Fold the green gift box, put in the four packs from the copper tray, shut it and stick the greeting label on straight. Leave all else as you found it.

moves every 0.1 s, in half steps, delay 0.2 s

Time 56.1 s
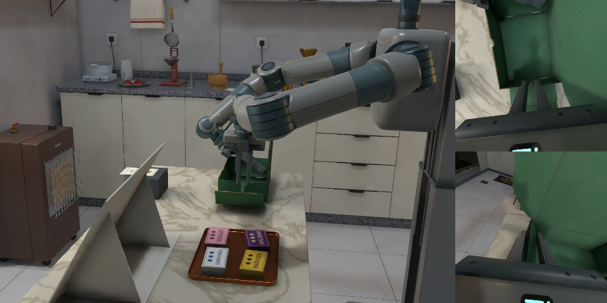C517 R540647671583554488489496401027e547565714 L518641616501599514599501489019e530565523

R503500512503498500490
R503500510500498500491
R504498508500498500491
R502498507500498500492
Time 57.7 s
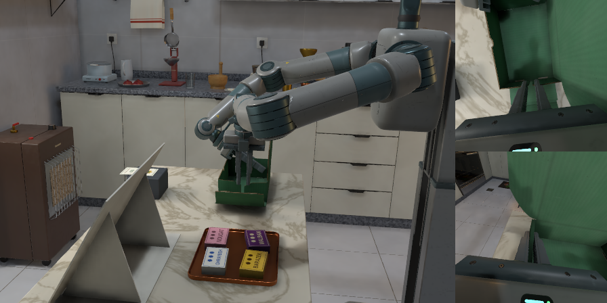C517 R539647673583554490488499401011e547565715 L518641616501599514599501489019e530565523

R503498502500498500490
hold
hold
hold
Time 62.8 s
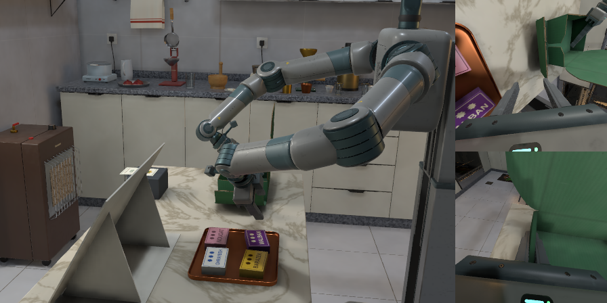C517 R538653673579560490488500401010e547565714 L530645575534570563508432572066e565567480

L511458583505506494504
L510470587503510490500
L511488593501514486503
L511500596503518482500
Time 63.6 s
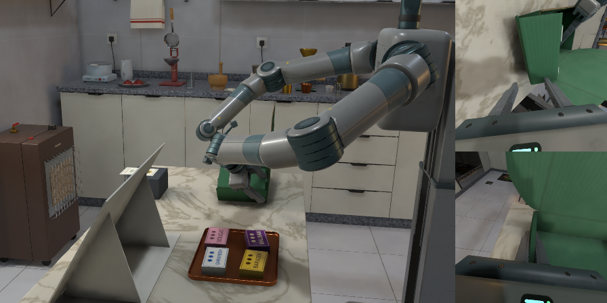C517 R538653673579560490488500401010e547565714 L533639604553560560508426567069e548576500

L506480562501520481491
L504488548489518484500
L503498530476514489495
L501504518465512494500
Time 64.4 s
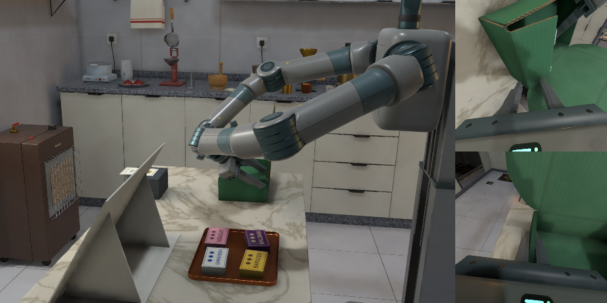C517 R538653673579561490488500401010e547565715 L534637616573559535509440580050e532574525

L498550506443510483500
L500552497445508484500
L501548488448506486486
L499534484446504492500
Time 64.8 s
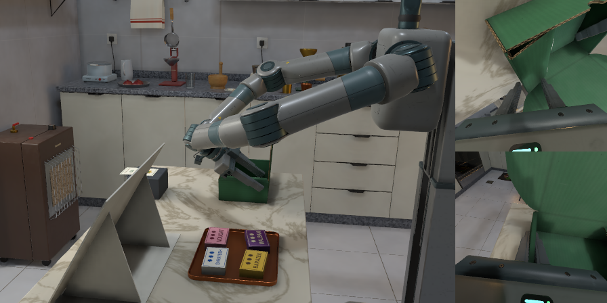C517 R538653673579560490488500401010e547565714 L533643618581558510511469594054e526575547

L499522482447502498473
L499510484460502500500
L498504486479502502490
L498504486492500501490
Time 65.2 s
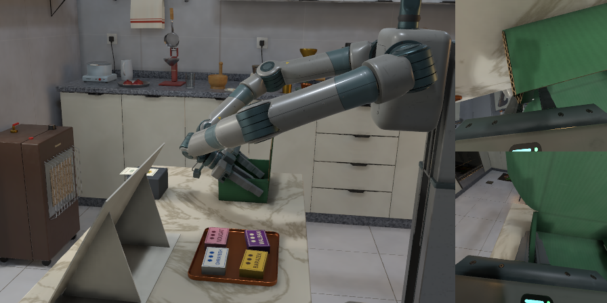C517 R538653673579561490488500401010e547565715 L533648616584554492511496599027e525575560

L500502487499500502490
L500502490499500502490
L500500493499500502490
L502500494499500502491
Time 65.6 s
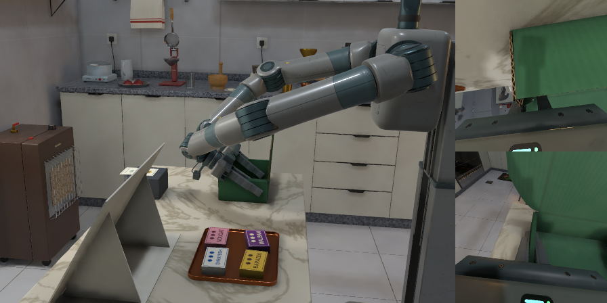C517 R538653673579561490488500401009e547565715 L533648615584554491511499599018e525575560

L501498496500500500492
hold
hold
hold
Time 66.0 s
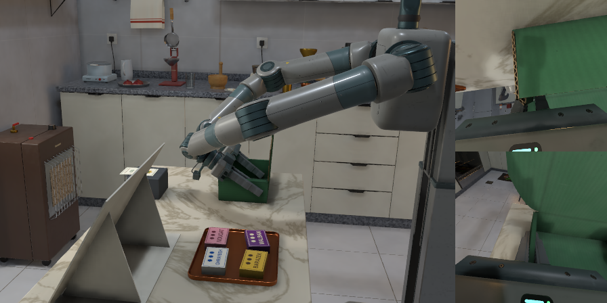C517 R538653673579560490488500401009e547565714 L533648614584554490512500599014e525575560

L501498498499500502493
L501496498
L501496498500500500494
L501494498500500500494
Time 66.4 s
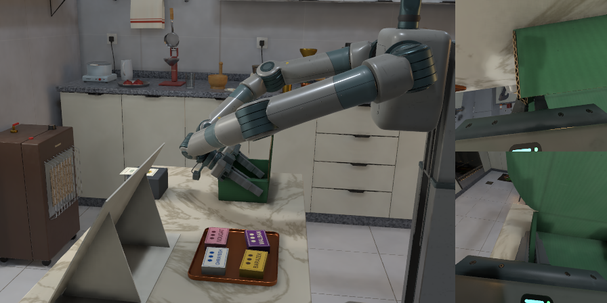C517 R538653673579560490488500401009e547565714 L533648614583554490512500599011e525575560

L501496498500500500495
hold
hold
hold
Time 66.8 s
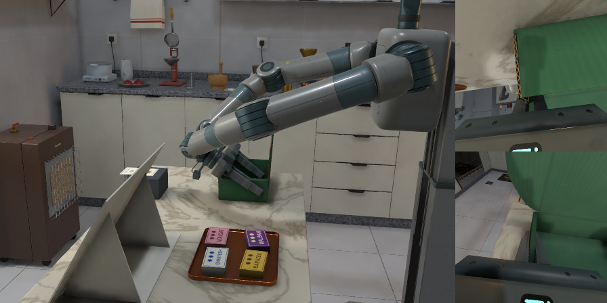C517 R538653673579560490488499401009e547565715 L533647614584554490512500599010e524575560

L502498501
hold
hold
L502512501
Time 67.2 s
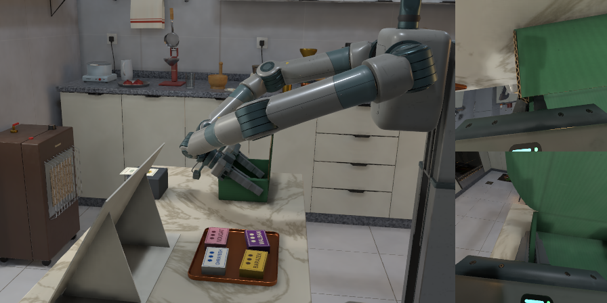C517 R538653673579560490488499401009e547565714 L533647614584554490512501599009e524575560

L500524500502500501504
L502536501
L502544501
R514508498 L502554501
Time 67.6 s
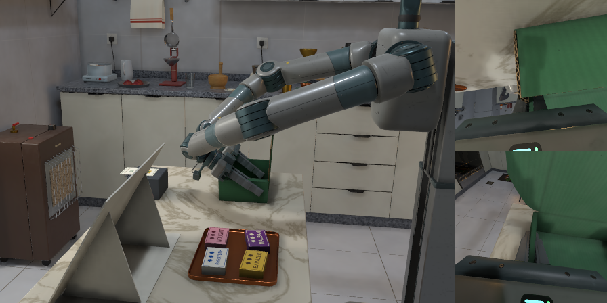C517 R538653673579561491488500401010e547565714 L533648613584554490512500599009e525576561

L503552500498502499490
L504548501499498494497
hold
hold
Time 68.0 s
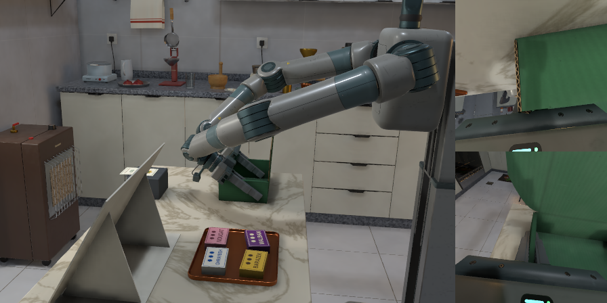C517 R539653673579560490488500401010e546566713 L532653614580559490512500599010e525576560

L510530500497498483504
hold
L513526500
hold
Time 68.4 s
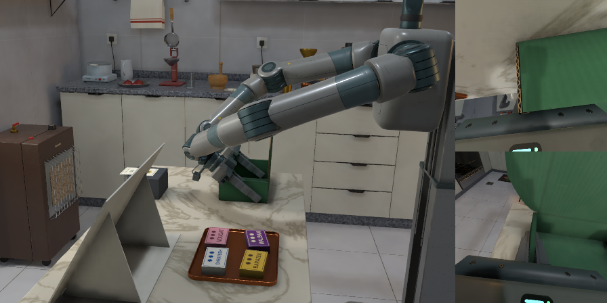C517 R539653673580560490488500401010e547566713 L532654614578562490512500599009e525576560

hold
R513500500496498485510 L513506500498498479510
R513490500496498485517 L513488500498498479516
R513488500 L514484498
R508486499500498490503 L508480499496500485504
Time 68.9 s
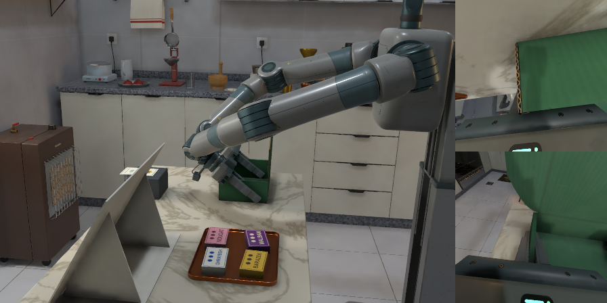C517 R539653673580559490488499401027e547566714 L532653614579561491512499599025e525576559

R489464502500500503500 L487456500499500502500
R468436503504500518500 L463424503502500521500
R450412508504500538500 L443400500504500545500e475386447
R449406512506500552500 L440400488504496558505
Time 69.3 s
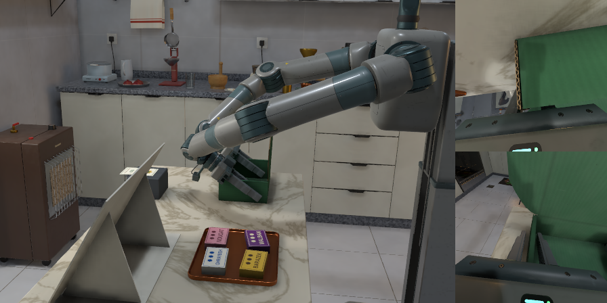C517 R537648674579560491489500401030e546561716 L529647614578562491511500599029e524572557

R457408531508500560500 L446428452498482553500
R471412553506500562503 L457460414490462540504
R484416575506500559500 L465488382485448527500
R495420588504500558505 L469500370485444521504
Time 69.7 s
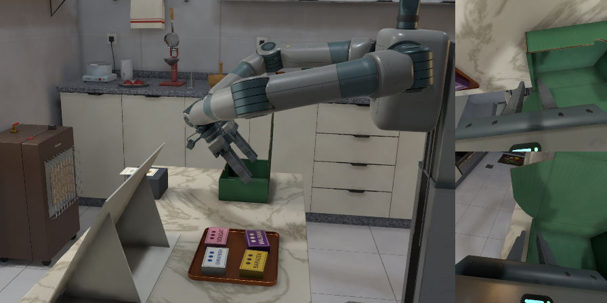C517 R529633678556583494489500401030e550537730 L520634608557582496503503600038e522553540

R502422598506500556500e597392614 L471504367486444519500
R506422604506500556500 L473506365486444519504
R506420604506500556500 L474508364483444520500
R506424596505500554500 L474508364483444520505
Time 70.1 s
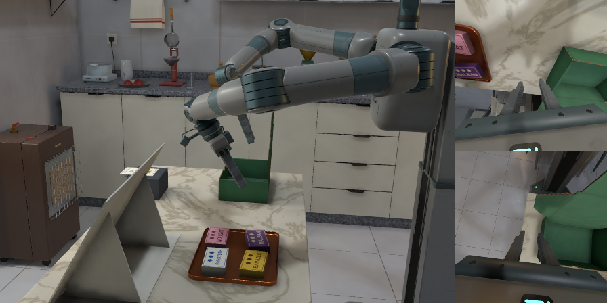C517 R528621692529596497489500401035e566518750 L515634589547588504473510596047e530548516

R504446568504500538500 L472508363483444520500
R503472537 L472508363483444520504e569482407
L471508361483442520500e573480412
R499498502502500501500 L469508360483442520504e571480421
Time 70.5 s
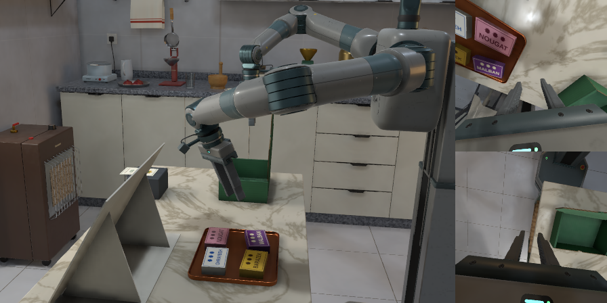C517 R529610706501600499489499401035e583510764 L510636566534593509442513581056e542545497

L470508359483442523500
L472506360482442521505
L475504359482442521500
L473504361482442521504
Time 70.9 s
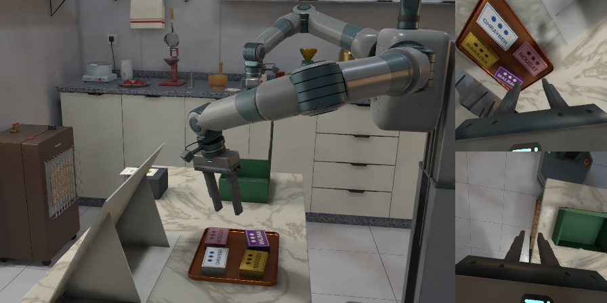C517 R528609707500600500489500401035e583510764 L504637539518598509415511551064e556542483

L472506360482442521500
L471506367483446520500
L480504403488460516500e535494476
Le514494491
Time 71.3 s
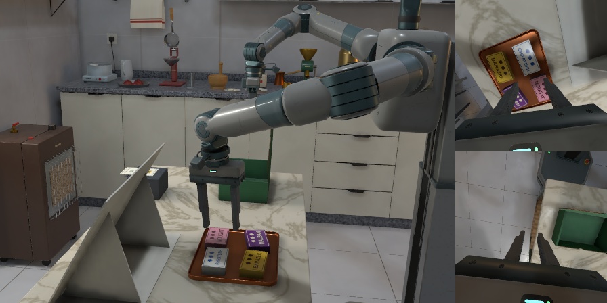C517 R528609707500600500489500401035e583510764 L499639516504600503402503519068e567542475

hold
hold
hold
hold
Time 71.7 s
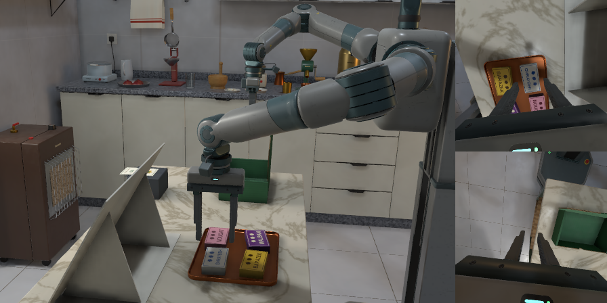C517 R528609707500600500489500401035e583510764 L498639509500600501400500510068e570542473

hold
hold
R504498505 L504496501
R504500505
hold
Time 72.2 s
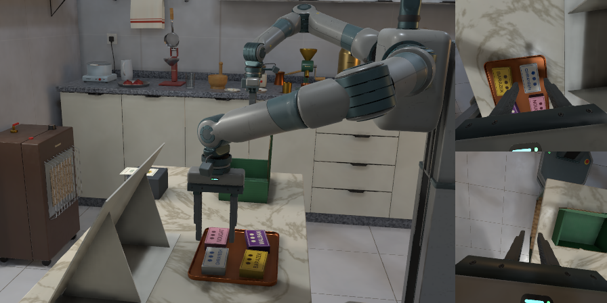C517 R528609707500600500489500401035e583510764 L498639509500600500401500510068e570542473

hold
hold
L502530501
L502562501
L503580500
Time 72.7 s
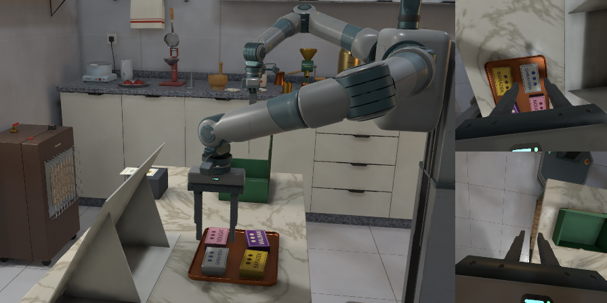C517 R528609707500600500489500401035e583510764 L498640509500600500401500510068e570542473

L503574500
L503548500500500500500
hold
L502504501
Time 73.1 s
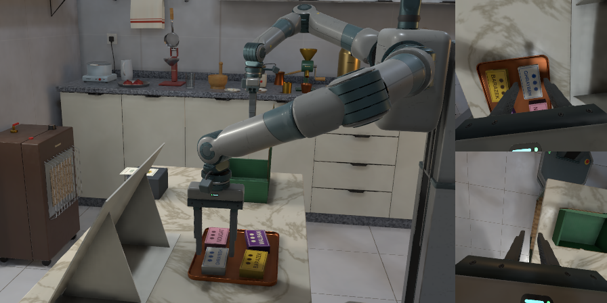C517 R528609707500600500489500401035e583510764 L498651509500600500401500510068e567546475

R503498502
L502498501499500502479
hold
L502498501500500500500
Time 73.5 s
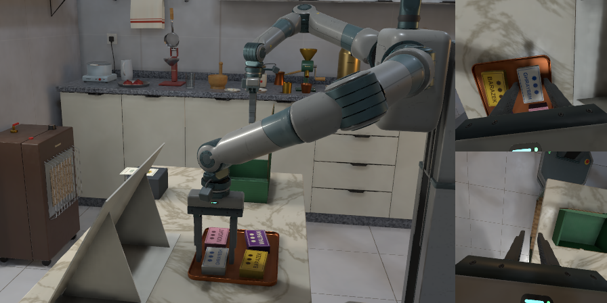C517 R528609707500600500489500401035e584510764 L498653509500600500401500510061e566547475

hold
L502492501
L502458501500500500491
L502424501
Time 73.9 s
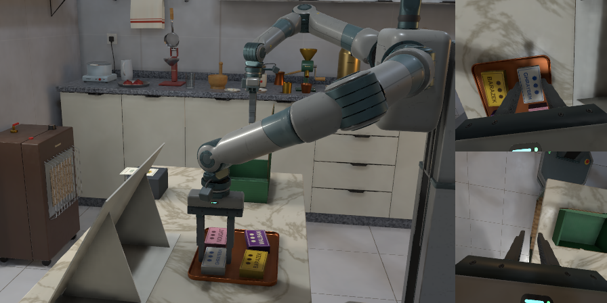C517 R528609707500600500489500401035e584510764 L498653509500600500401500510055e566547475

L502424501
hold
hold
hold
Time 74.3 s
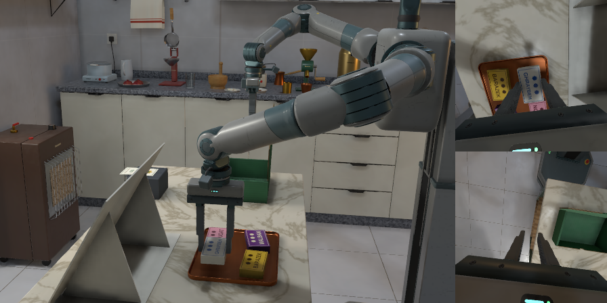C517 R529609707500600500489500401035e584510764 L498643509500600500401500510055e569544473

hold
L503496502
L508482523499508502500
L513456560499520502500
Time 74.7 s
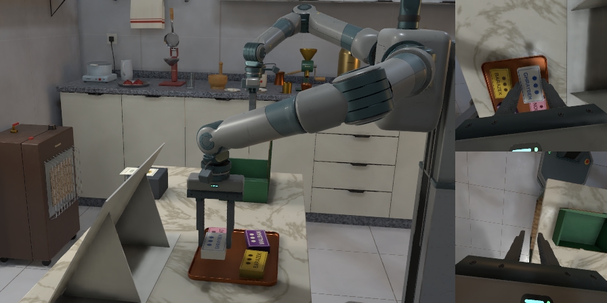C517 R528609707500600500489500401035e584510764 L498643509500600500401500510055e569543473

L517438595500532500500e474478515
L521434620500540500500e462476524
L525448631500544497500e452476534
L526466636501544498500
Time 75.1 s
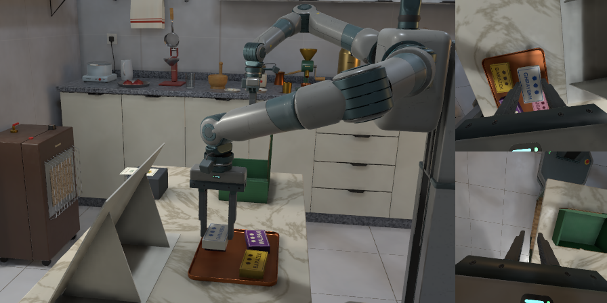C517 R528609707500600500489500401035e584510764 L500636519500600500402500522055e567541475

L527480639501544498500
L527490642500542500500
L529496643500542500500e423498567
L527498642500542500500e421498576
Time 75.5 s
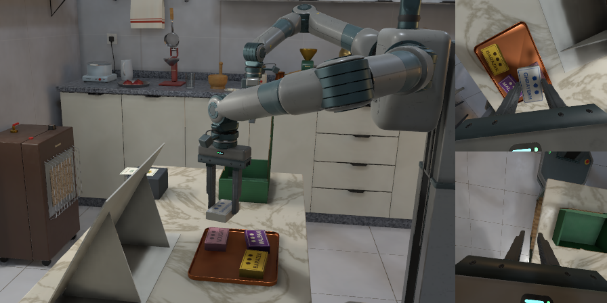C517 R528609707500600500489500401035e583510764 L504631545500600500413500549055e557539482

L527498642503542500500e422498582
L527498642503542500500e422502589
L527496642500542500500e423500597
L529496643500542500500e423500607
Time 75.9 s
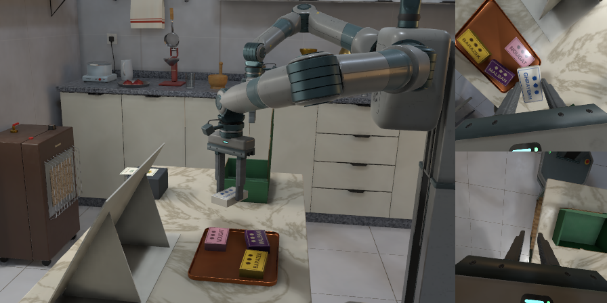C517 R528609708500600500489500401035e583510764 L508631568500600500427500569055e544538495

L527498642500542500500e428504611
L527496642502542501500e434502616
L527498642503542500500e438506624
L527498642503542500500e445502628
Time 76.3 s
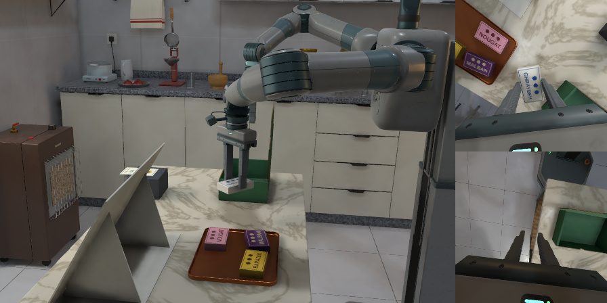C517 R528609708500600500489500401035e584510764 L512631592500600499446501584055e531539514

L527498642501542498500
L528498640500542500500
L528498640502542501500
L527496642502542501500
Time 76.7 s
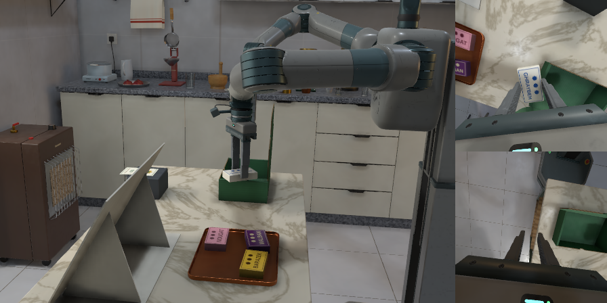C517 R528609708500600500489500401035e583510764 L516631616501600499469501595055e522539536

L527498642502542501500
L527498639502542501500e488506640
L526508633502540501500
L523526624502538501500
